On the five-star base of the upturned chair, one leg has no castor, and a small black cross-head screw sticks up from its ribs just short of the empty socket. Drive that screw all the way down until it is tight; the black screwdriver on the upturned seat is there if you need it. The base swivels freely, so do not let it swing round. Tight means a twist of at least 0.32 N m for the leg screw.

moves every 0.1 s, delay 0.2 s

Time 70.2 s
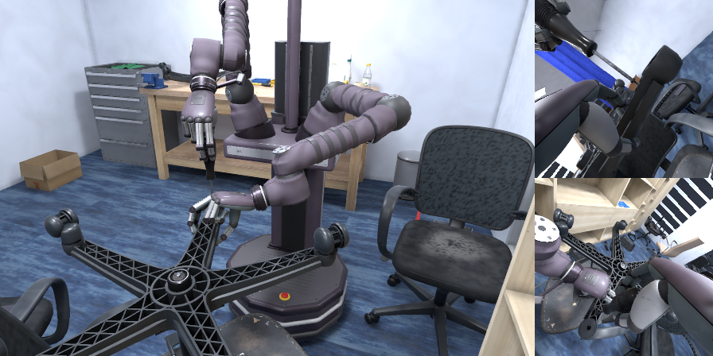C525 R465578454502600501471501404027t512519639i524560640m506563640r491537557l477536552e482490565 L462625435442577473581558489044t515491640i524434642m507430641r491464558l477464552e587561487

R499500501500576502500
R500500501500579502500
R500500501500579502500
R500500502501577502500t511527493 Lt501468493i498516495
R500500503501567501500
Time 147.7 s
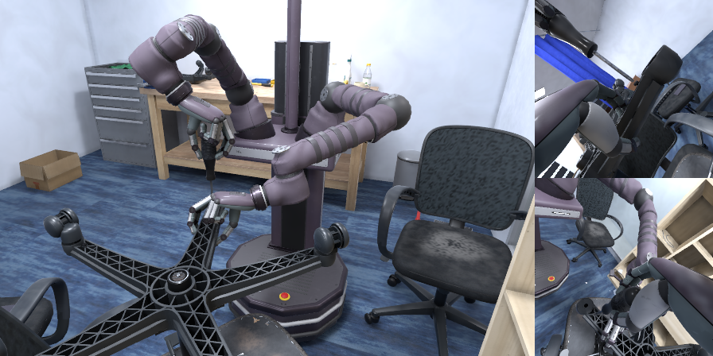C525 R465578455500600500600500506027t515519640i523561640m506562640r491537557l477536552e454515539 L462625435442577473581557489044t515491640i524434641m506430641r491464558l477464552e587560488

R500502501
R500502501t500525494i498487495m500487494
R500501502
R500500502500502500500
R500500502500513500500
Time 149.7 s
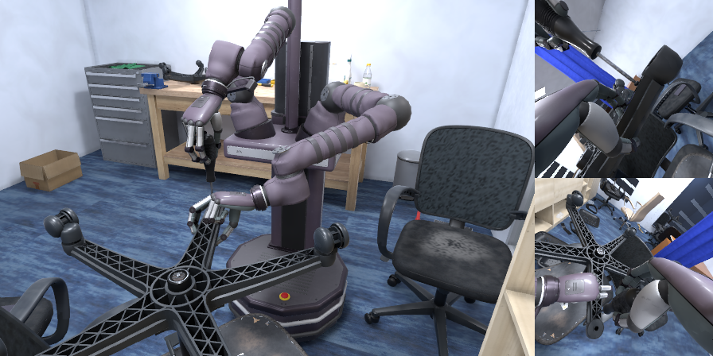C525 R465580454502600500429502430027t512518640i524559640m507562639r491537557l477536552e519510556 L462625435442577473581557490044t515491640i525434642m506430641r491464558l477464552e587561487

R499501502501577502500
R500501503501568502500
R500500503501553502500t511527493i498488496
R500500503501520501500
R500499503501486500500
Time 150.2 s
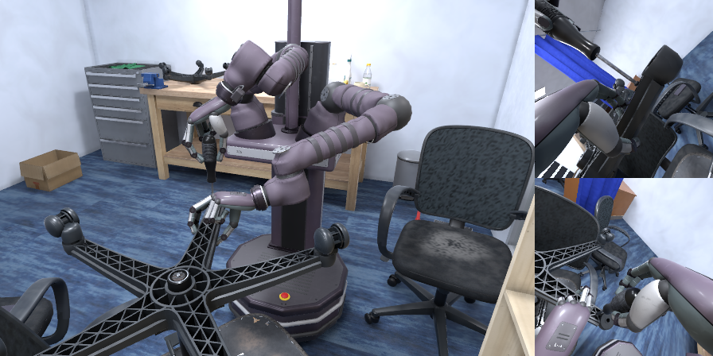C525 R464580453500600499402500520028t513518640i524559640m507562639r491537557l477536552e518533538 L462625435442577473581557490044t515491640i525434642m506430641r491464558l477464552e587560488

R501495503501459499500e525480528
R501491502501444500500
R501488502500435501500
R501488502499429501500t500527493i497487495m499490496
R501492503499427501500
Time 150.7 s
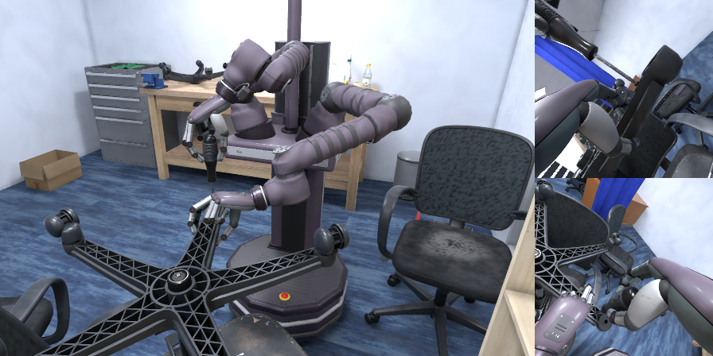C525 R465578453501600500404501473027t523518640i524560640m506559639r491537557l477536552e524525548 L462625435442577473581557489044t515491640i525434642m506430641r491464558l477464552e587560488

R500496503499427501500t497527493
R500499503499428500500
R501499503499428500500t497527493
R501496502498430500500e383459510
R501493501497432500500t497526493e390481501
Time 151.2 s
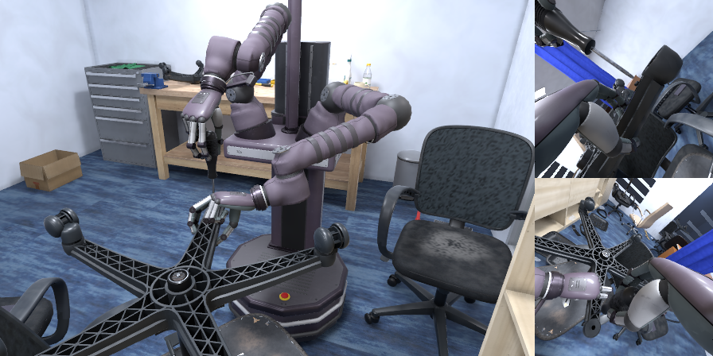C525 R465578454500600503473503404027t521518640i524560640m505560639r491537557l477536552e500496561 L462625435442577473581557490044t515491640i525434642m506430641r491464558l477464552e587560488

R500491501497432499500e404500491
R499491501498429498500e419517479 Lt500468493
R497492502498425498500e436531466
R497494502498423498500
R496497502499425497500t498526493
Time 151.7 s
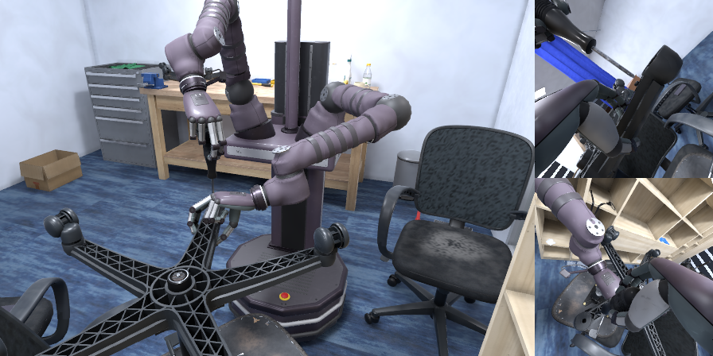C525 R466577455498600502565503424027t518518640i524560640m505560639r491537557l477536552e463495557 L462625435442577473581557490044t515491640i525434642m506430641r491464558l477464552e587560488

R496500502500434497500
R496504503500447498500
R496505503500467499500
R497505503
hold
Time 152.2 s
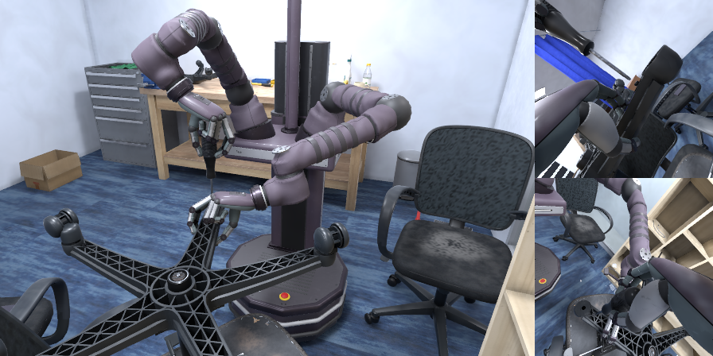C525 R465578455499600499600501501027t516518640i524560640m505561640r491537557l477536552e455513540 L462625435442577473581557489044t516491640i525434642m506430641r491464558l477464552e587560488

hold
hold
hold
hold
hold
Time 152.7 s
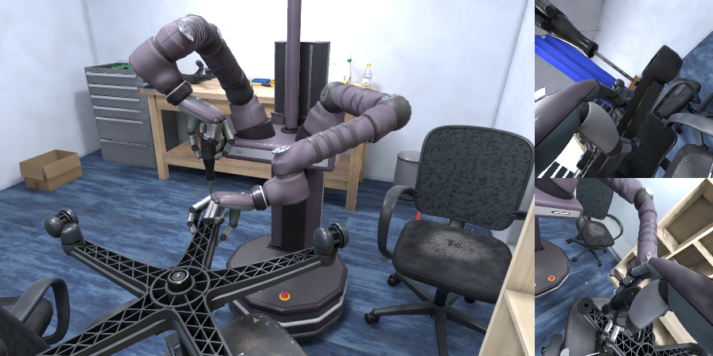C525 R465578455500600500600500505027t516518640i524560640m505561640r491537557l477536552e455515539 L462625435442577473581557489044t516491640i525434642m506430641r491464558l477464552e587560488

hold
Rt499525493
hold
R501499501
R502499501
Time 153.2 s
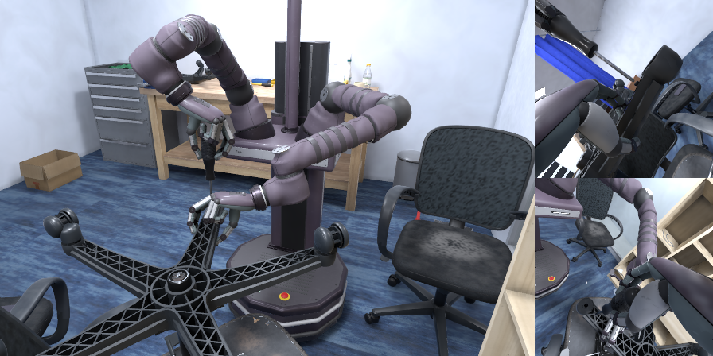C525 R465578455500600500600500505027t514518640i524560640m505561640r491537557l477536552e455515539 L462625435442577473581557489044t516491640i525434642m506430641r491464558l477464552e587560488

hold
R501499502t502526494
hold
hold
hold
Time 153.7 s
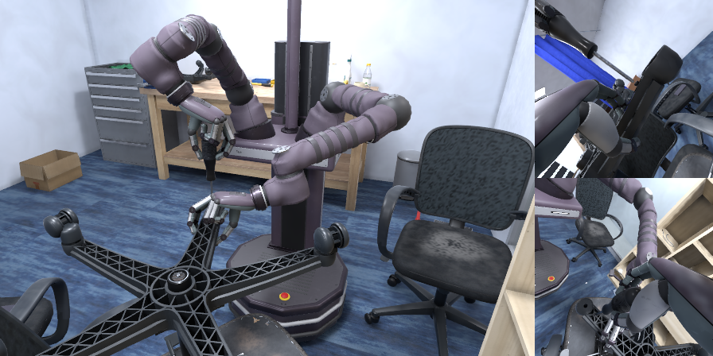C525 R465579455500600500600500505027t514518640i524560640m505562640r491537557l477536552e455515539 L462625435442577473581557489044t516491640i525434642m506430641r491464558l477464552e587560488

hold
hold
hold
hold
hold
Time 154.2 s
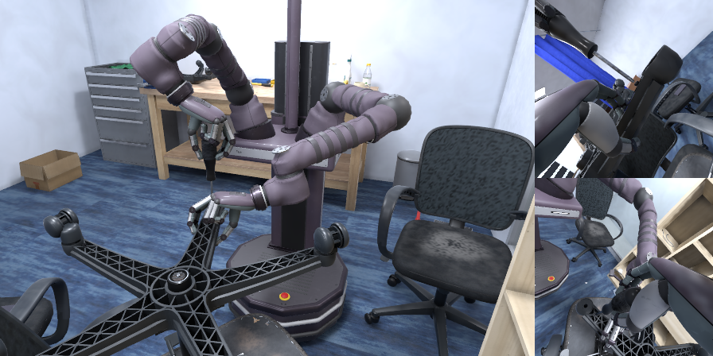C525 R465579455500600500600500505027t514518640i524560640m505561640r491537557l477536552e455515539 L462625435442577473581557489044t516491640i525434642m506430641r491464558l477464552e587560488

hold
hold
hold
hold
hold
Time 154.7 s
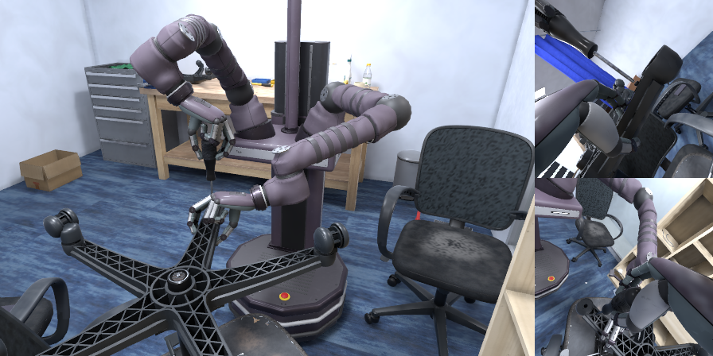C525 R465579455500600500600500505027t514518640i524560640m505561640r491537557l477536552e455515539 L462625435442577473581557489044t516491640i525434642m506430641r491464558l477464552e587560488

hold
hold
Rt503526494m501487494
hold
hold
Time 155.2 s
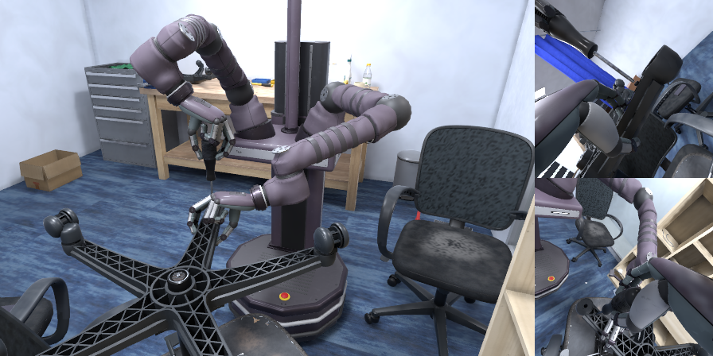C525 R465579455500600500600500505027t514518640i524560640m505561640r491537557l477536552e455515539 L462625435442577473581557489044t516491640i525434642m506430641r491464558l477464552e587560488

R500499502
hold
R500500502
R500501502
hold
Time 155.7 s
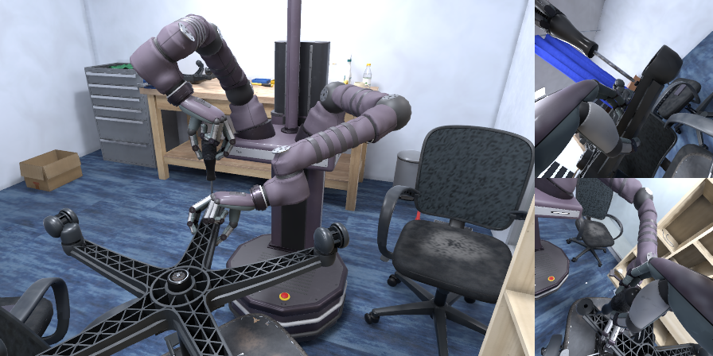C525 R465579455500600500600500505028t515518640i524560640m506561640r491537557l477536552e455515539 L462625435442577473581557489044t516491640i525434642m506430641r491464558l477464552e587560488

R500502502
R500502502 Lt501468493m499516495
hold
hold
R500502501500507500500
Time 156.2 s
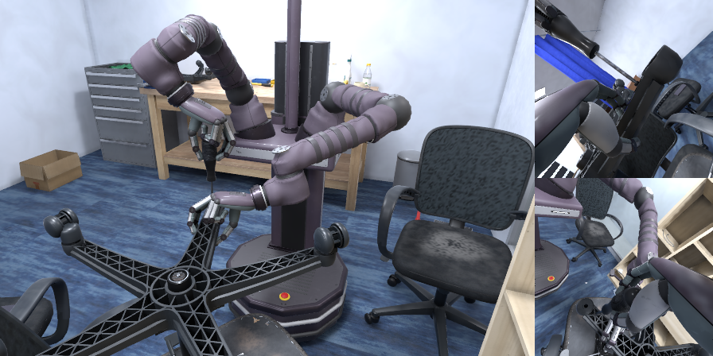C525 R465579455500600500600500505027t515518640i524560640m506561639r491537557l477536552e455515539 L462625435442577473581557489044t516491640i525434642m506430641r491464558l477464552e587560488

R500502501500516500500
R500502501500532500500
R500500500500547499500
R500500500500557499500t505526494e512458539
R499500501499562499500
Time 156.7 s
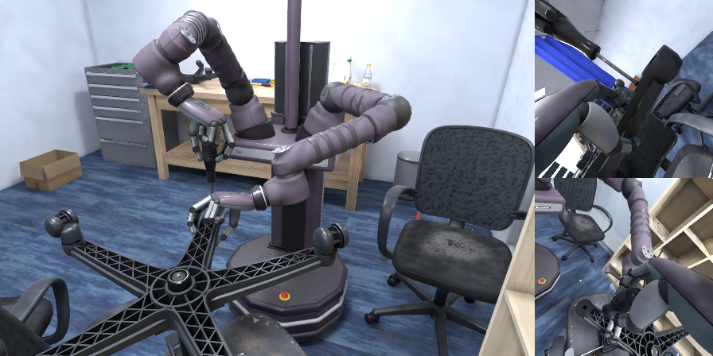C525 R465580455499600500597501476027t512518640i524559640m507562639r491537557l477536552e455507545 L462625435442577473581557489044t516491640i525434642m506430641r491464558l477464552e587561488

R499500501499563500500t511526494
R499501501499564500500
R499501501499564500500t513526494i497489496
R499502500499563500500e577489515
R499501501499555500500
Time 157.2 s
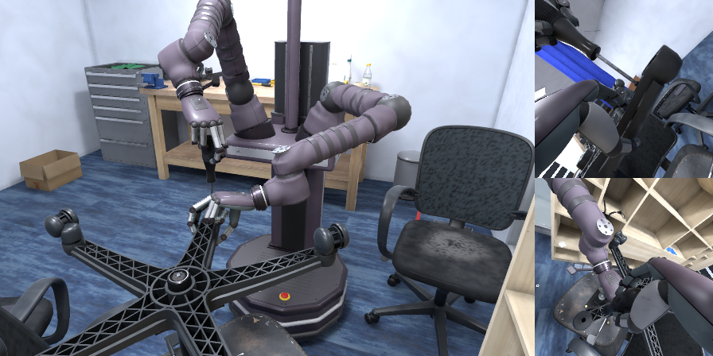C525 R466580454500600501535501406027t510518639i524559640m507562639r491537557l477536552e467493560 L462625435442577473581557489044t516491640i525434642m506430641r491464558l477464552e587561488

R499500501499544501500
R499500501499528501500
R499500501500515501500t512527494m499487495
hold
hold
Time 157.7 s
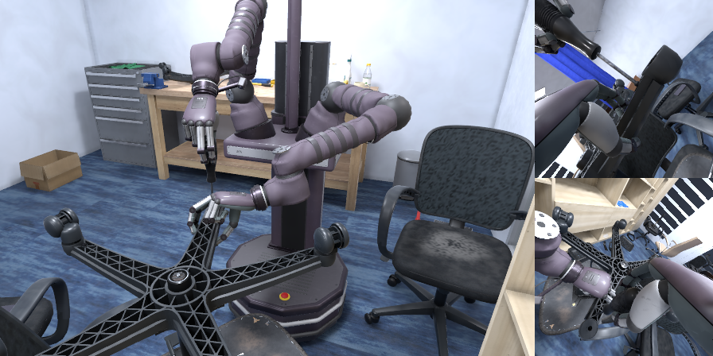C525 R465580454501600499489500401028t512518640i524559640m507562639r491537557l477536552e492493562 L462625435442577473581557489044t516491640i525434642m506430641r491464558l477464552e587561487

R500500502500501501500
Li497516495
hold
hold
hold
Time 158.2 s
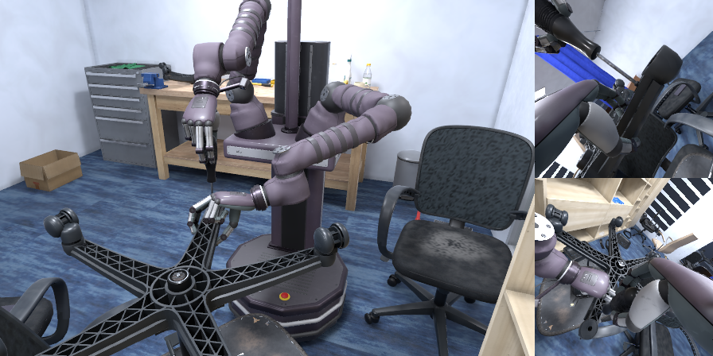C525 R465580454500600500487500401028t515518640i524560640m506561639r491537557l477536552e493493562 L462625435442577473581557489044t516491640i524434642m506430641r491464558l477464552e587561488

R499501501500509500500
R499501501500516500500
R500501501500522500500
R500501501500525500500
R499500501500526500500
